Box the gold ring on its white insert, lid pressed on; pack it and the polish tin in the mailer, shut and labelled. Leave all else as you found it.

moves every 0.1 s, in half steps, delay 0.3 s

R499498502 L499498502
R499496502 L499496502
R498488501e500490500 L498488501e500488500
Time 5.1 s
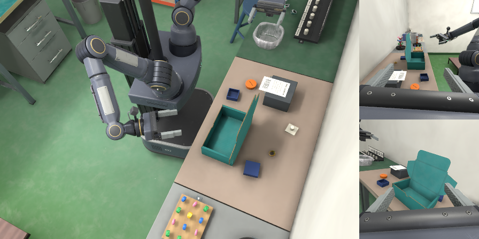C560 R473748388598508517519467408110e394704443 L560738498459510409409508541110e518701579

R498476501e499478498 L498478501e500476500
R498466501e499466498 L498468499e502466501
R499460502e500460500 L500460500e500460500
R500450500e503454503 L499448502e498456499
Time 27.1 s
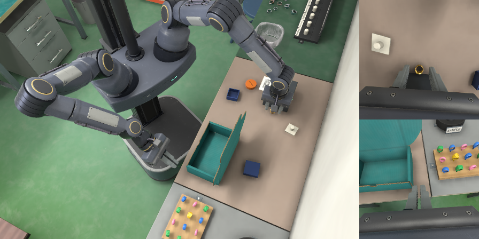C560 R468771354560574471456500410005e378671369 L568786421503600507409500541042e514674443

L505524512
L509546519
L508546517
L503536511
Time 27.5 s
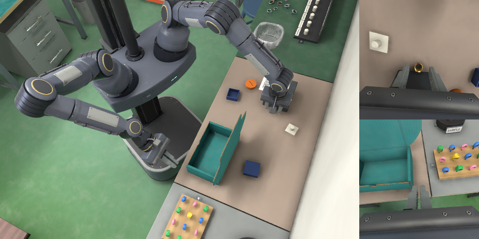C560 R468771354560574471456500410005e378671369 L568786421504600508409500542042e515676443

L499518504
L499504502
hold
L499500502500498500478
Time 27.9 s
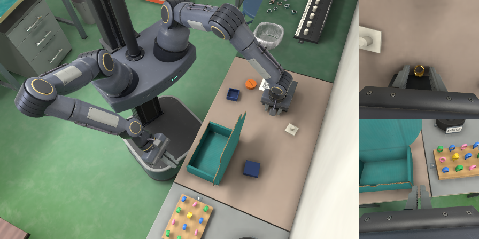C560 R468771354560574471456500410005e378671369 L570795424504600508409500542042e518680442

hold
hold
hold
hold
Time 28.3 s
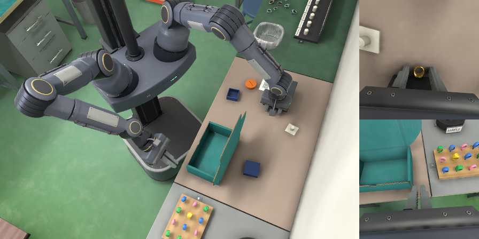C560 R468771354560574471456500410005e378671369 L570795424504600508409500541042e518680442

hold
L496490499
L494474492
L492458483
L488454476
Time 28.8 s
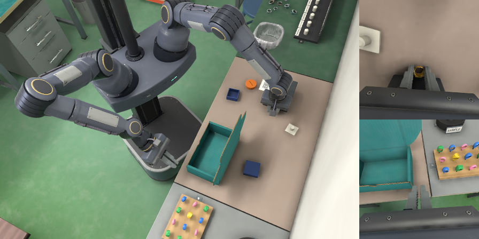C560 R468771354560574471456500410005e378671369 L569795424504600508409500541022e517680442

L489464478
L494482490
hold
hold
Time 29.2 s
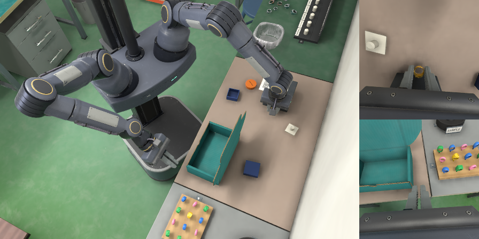C560 R468771354560574471456500410005e378671369 L567787420504600508409500541022e513676442

hold
L523498484498504499500
L547498465498506499500
L557498460500506500500
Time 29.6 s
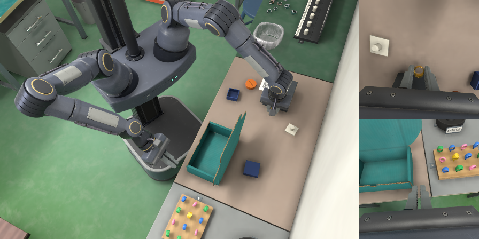C560 R468771354560574471456500410005e378671369 L568786419504600508409500541022e513675442

L555496459500506500500
L555496459500508500500
L552496462500506500500
L531496477498504499500
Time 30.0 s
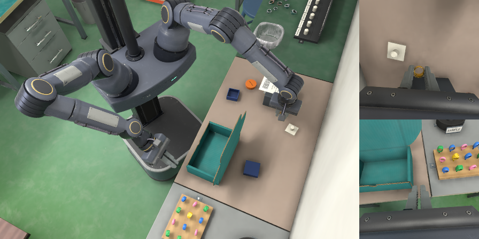C560 R468771354560574471456500410005e378671369 L580785409504600508411500546022e519685441

L510498492498502499500
hold
hold
L500504485
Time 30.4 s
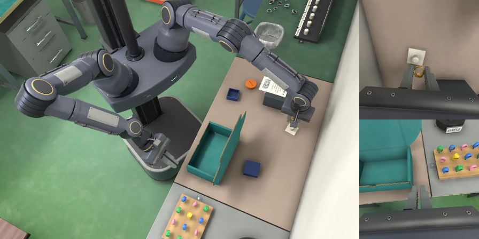C560 R468771354560574471456500410005e378671369 L586785405504600508412500548022e524694440

L502510471
L500514479
L499516496
L499524502
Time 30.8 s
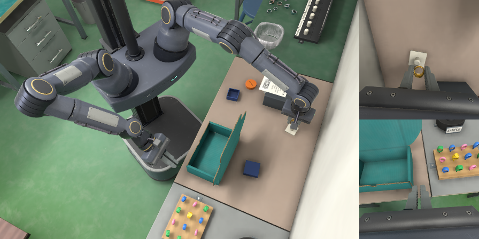C560 R468771354560574471456500410005e378671369 L586786401504600508412500548022e525698440

L499532502
L499526502
L499512502500500500514
hold
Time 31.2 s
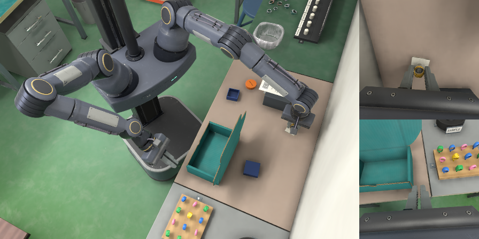C560 R468771354560574471456500410005e378671369 L586792400504600508412500548022e526702439

hold
hold
L499500502
hold
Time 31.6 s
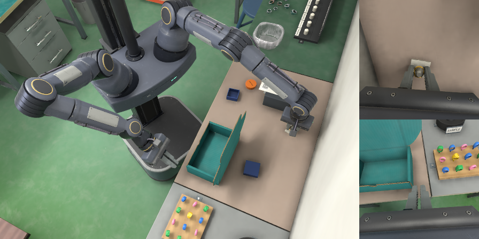C560 R468771354560574471456500410005e378671369 L586794400504600508412500548036e526704439

L498498501498500501500
L498498501486498506500
L498496501474496512500
L499492502469494514500
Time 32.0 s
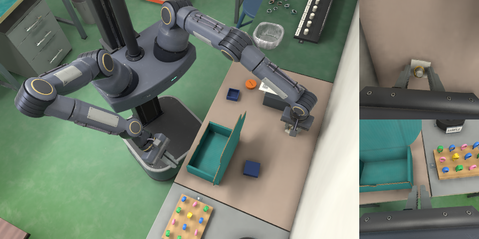C560 R468771354560574471456500410005e378671369 L586794400504600507412500548036e526704439

L498490499469494514500
L498492499469494514500
L498492499469496516500
L498490499467496516500
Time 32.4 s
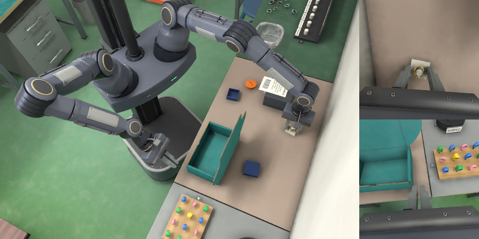C560 R468771354560574471456500410005e378671369 L586793400494599486410501544036e532697446

L498490499469494514500
L498488499469494514500
L498488499469496514500
L498492501481498509500
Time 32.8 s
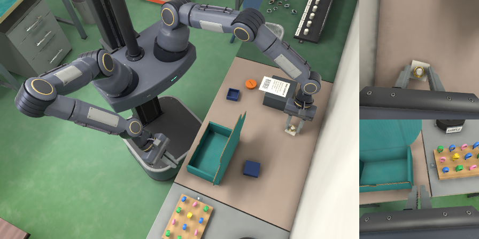C560 R468771354560574471456500410005e378671369 L586791399484591463409501541036e539695456

hold
L498498499
L498500501500500500476
hold
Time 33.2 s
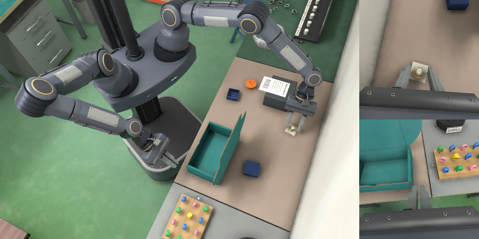C560 R468771354560574471456500410005e378671369 L586790399479584450408500539036e543696463

L499498502
hold
hold
hold
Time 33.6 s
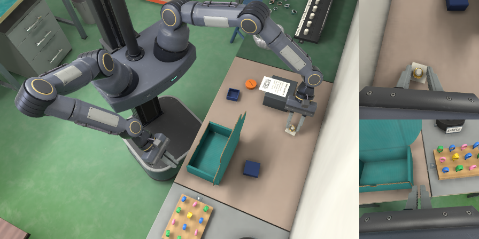C560 R468771354560574471456500410005e378671369 L586790399479584449408500539018e543696463

hold
L498498501500500500505
hold
hold
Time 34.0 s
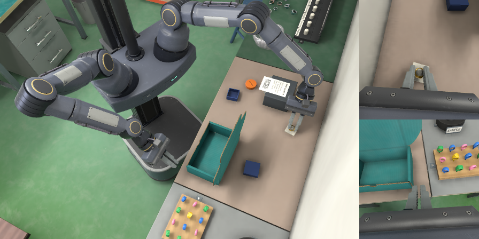C560 R468771354560574471456500410005e378671369 L586790399479584450408500539017e543696463

hold
hold
hold
hold
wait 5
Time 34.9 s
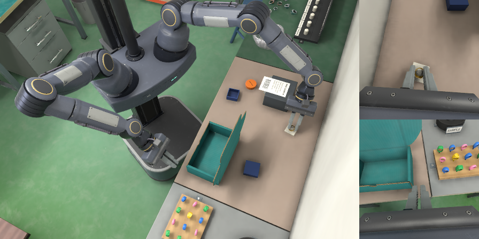C560 R468771354560574471456500410005e378671369 L586790399479584450408500539017e543696463

hold
hold
hold
hold
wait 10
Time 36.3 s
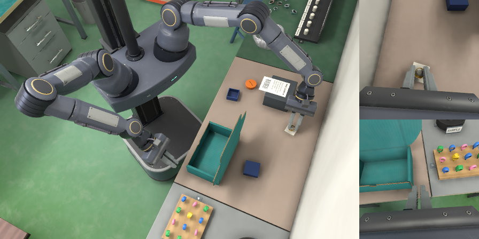C560 R468771354560574471456500410005e378671369 L586790399479584450408500539017e543696463

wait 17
L500496500
L500482500
L499466502
L498456501
L498460501
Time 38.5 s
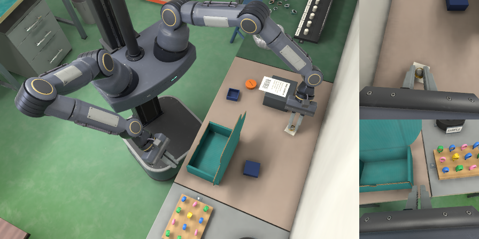C560 R468771354560574471456500410005e378671369 L586789399479584450408500539017e543695463

L498476501
L499490502
hold
L499498502500500500506
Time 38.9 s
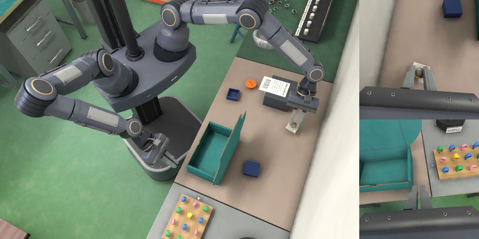C560 R468771354560574471456500410005e378671369 L586781399479584450408500539017e541690464

L492500506
L462502525
L430502545
L412498555
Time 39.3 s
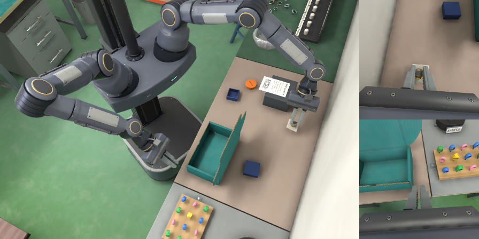C560 R468771354560574471456500410005e378671369 L586781399479584450408500539015e541689464

L410498554
L409496552
L410494550
L414490555500500500500
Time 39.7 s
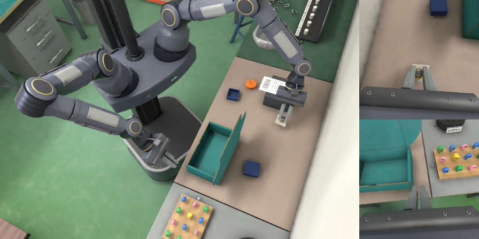C560 R468771354560574471456500410005e378671369 L570781409479584449408501538015e537675472

L423488560500496500500e479456540
L443490565501494502500
L460492572501494502500
L477498583500492500500
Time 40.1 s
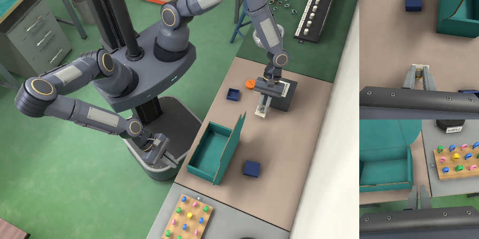C560 R468771354560574471456500410005e378671369 L550779422481584449407501537015e532663481

L491502595500490500500
L504504601499488502500
L511506596500490500500
L506506560500494500500
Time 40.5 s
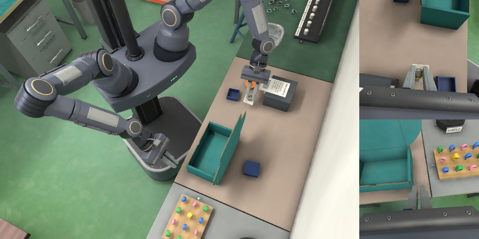C560 R468771354560574471456500410005e378671369 L544779437483584448405501532015e531659494

L502502517
hold
hold
hold
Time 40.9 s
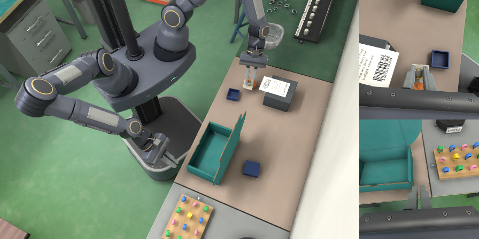C560 R468771354560574471456500410005e378671369 L546780453486584447403500526015e531658501

hold
L477500492502500486500
L457500482503500474500
L458498486504500478500
L475498493501502488500
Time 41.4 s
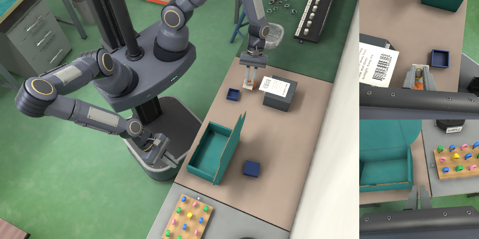C560 R468771354560574471456500410005e378671369 L546780452487584447404502526015e530657502

L485500494501502490500
L488502492501500490500
L480500497
L467502499502504501500e500500492
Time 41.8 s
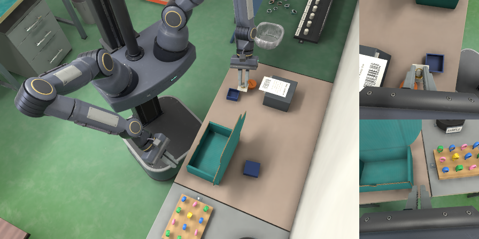C560 R468771354560574471456500410005e378671369 L538780449499586449405515527015e530658508

L472502496501504496500e479468419
L487496488500500485500e466460391
L485494488501498480500e463468394
L474496489502500476500e465478401
